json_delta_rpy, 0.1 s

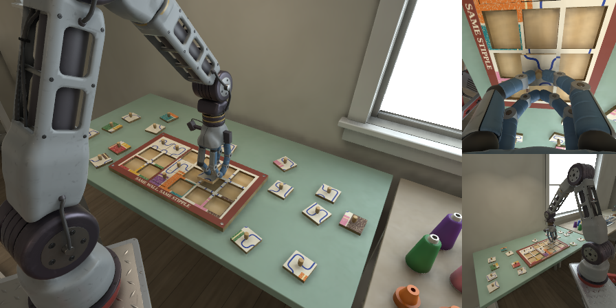R 491 -377 68, -11 3 -99, 56 -82 -9, 6, tips 18 -11 146, 18 11 146, -18 6 146, -18 -4 146. Base. Camera -123 -160 604, 74 -32 -59, -39 -92 1

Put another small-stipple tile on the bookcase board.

{"arm": {"position": {"x": -0.2, "y": 0.0, "z": -0.5}, "rotation": {"roll": 0.0, "pitch": 0.0, "yaw": -0.2}, "grip": 0.00}}
